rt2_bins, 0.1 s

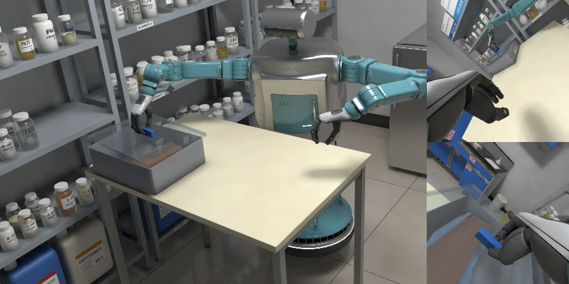R 587 -497 174, 2 0 -100, 93 -36 2, 10, tips 16 33 123, 18 58 125, 5 58 124. L 533 175 142, 8 -30 -95, -24 92 -31, 22, tips 15 -28 125, 21 -65 125, 4 -66 125. Base. Camera 2120 431 953, -83 -35 -44, -33 94 -12

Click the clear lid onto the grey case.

0 127 125 126 128 128 128 255 128 128 128 128 128 128 128 128 128 128 128 128 128 128 128 197 128 128 128 128 128 128 128 128 128 128 128 128
